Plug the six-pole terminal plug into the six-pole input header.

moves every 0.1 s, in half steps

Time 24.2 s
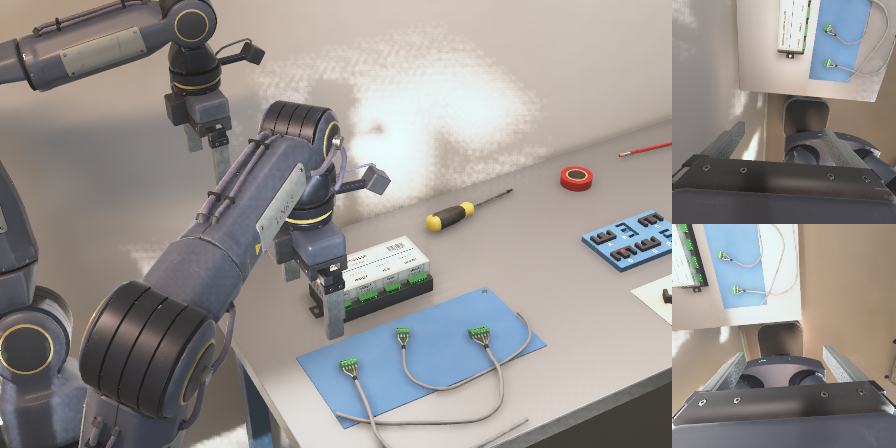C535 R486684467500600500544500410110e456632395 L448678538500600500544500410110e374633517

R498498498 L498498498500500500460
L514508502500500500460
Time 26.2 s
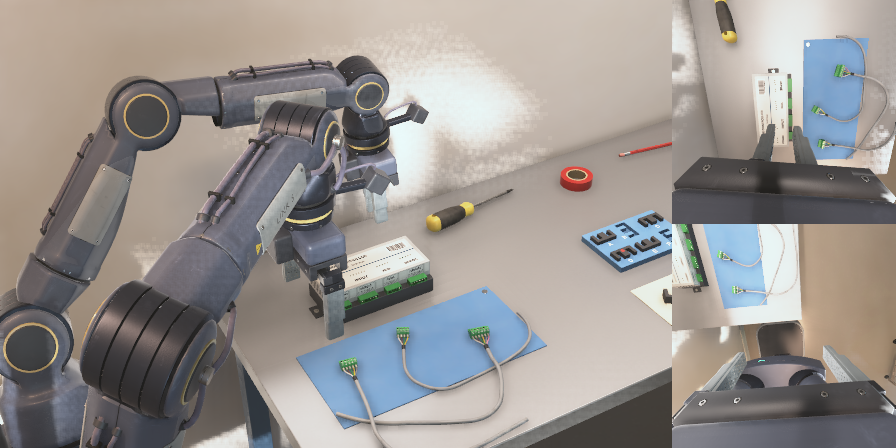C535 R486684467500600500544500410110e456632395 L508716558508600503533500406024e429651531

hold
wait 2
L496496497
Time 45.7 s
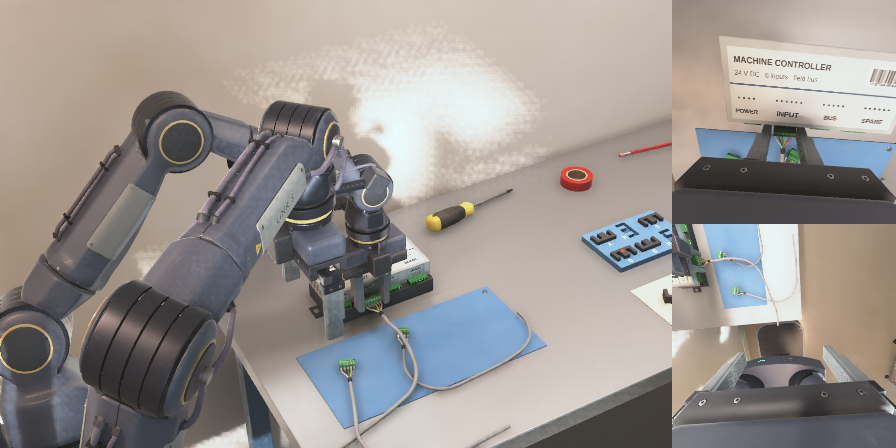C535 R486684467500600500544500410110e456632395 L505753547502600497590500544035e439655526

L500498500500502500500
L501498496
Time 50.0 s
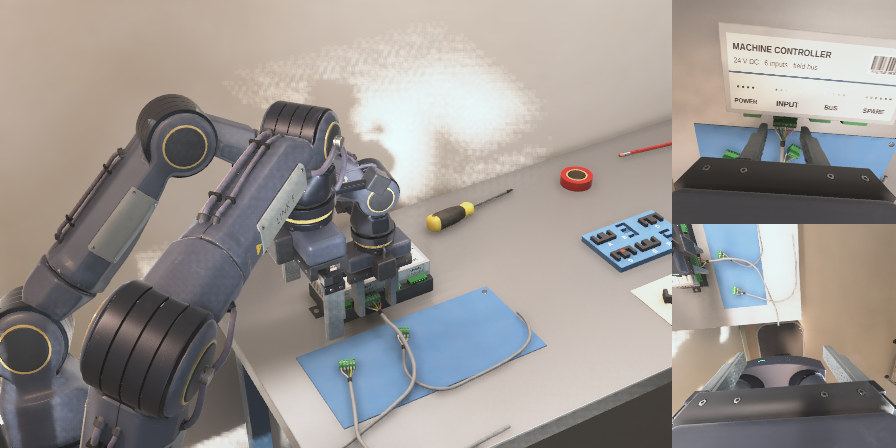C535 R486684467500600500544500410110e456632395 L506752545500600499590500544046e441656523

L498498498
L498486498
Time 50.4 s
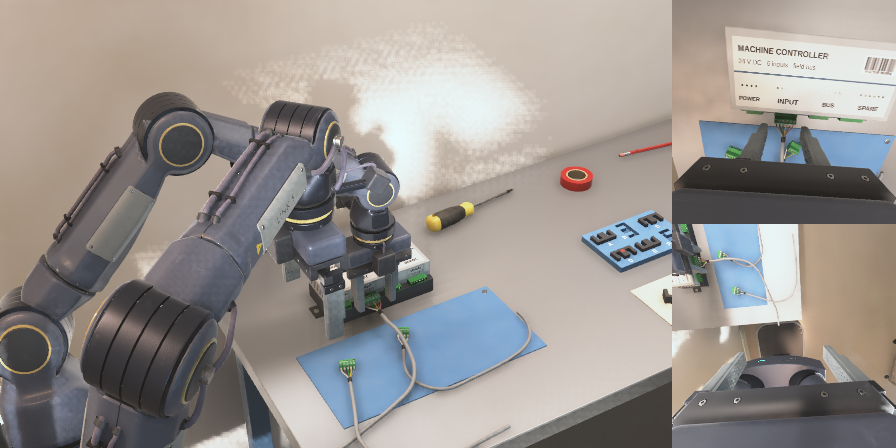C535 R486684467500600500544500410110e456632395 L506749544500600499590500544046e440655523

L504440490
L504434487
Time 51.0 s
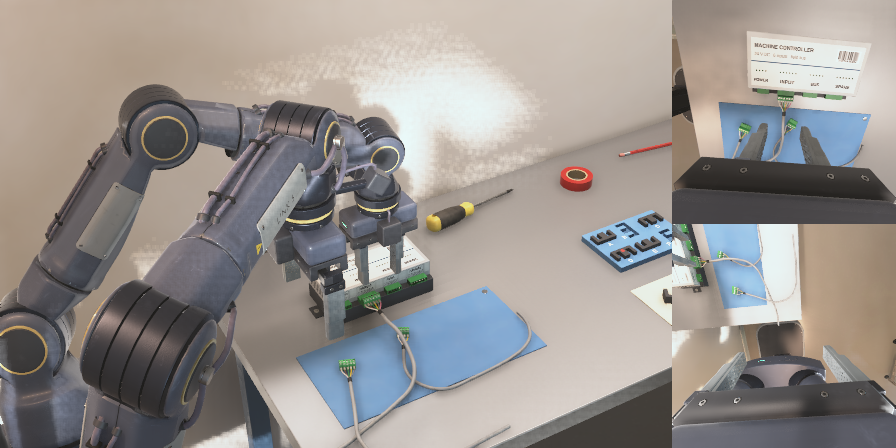C535 R486684467500600500544500410110e456632395 L508732540500600499590500544046e436650519

L499488496
L498494498
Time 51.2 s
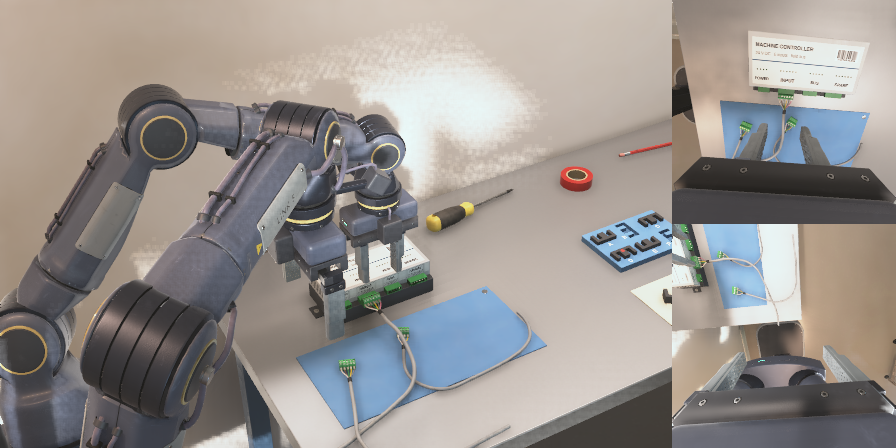C535 R486684467500600500544500410110e456632395 L508731540500600499590500544046e436650519

hold
hold
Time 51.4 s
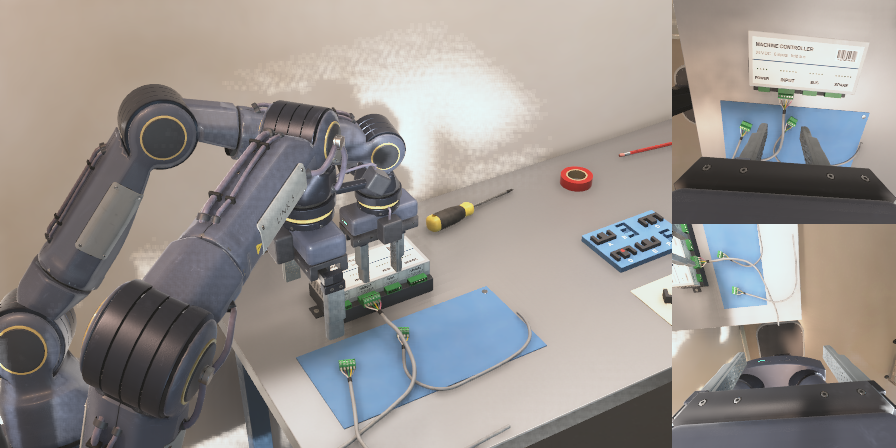C535 R486684467500600500544500410110e456632395 L508731540500600499590500544046e436650519

hold
hold
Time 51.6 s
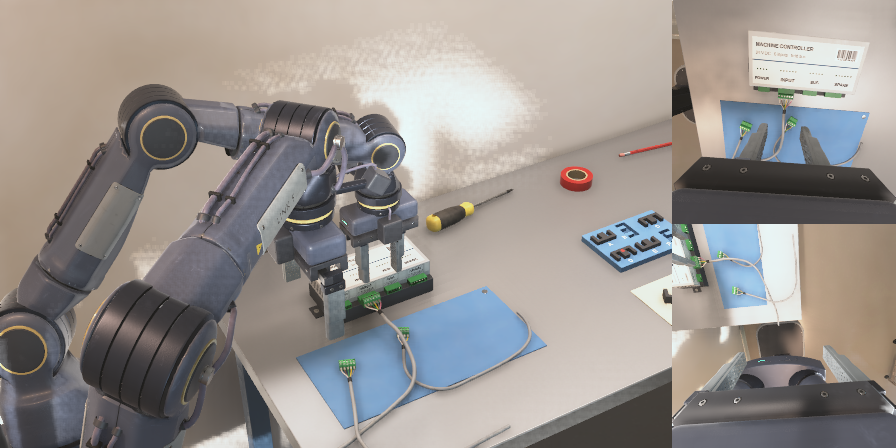C535 R486684467500600500544500410110e456632395 L508731540500600499590500544046e436650519

hold
hold
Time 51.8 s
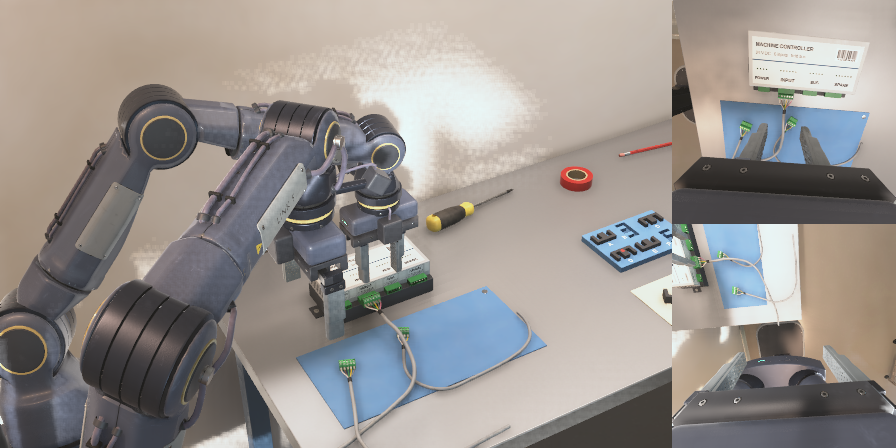C535 R486684467500600500544500410110e456632395 L508731540500600499590500544046e436650519

hold
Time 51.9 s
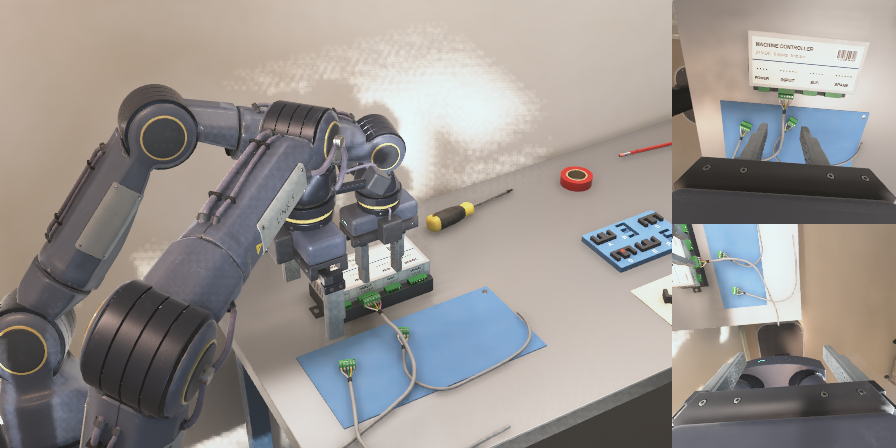C535 R486684467500600500544500410110e456632395 L508731540500600499590500544046e436650519

hold
hold
L498498500
done
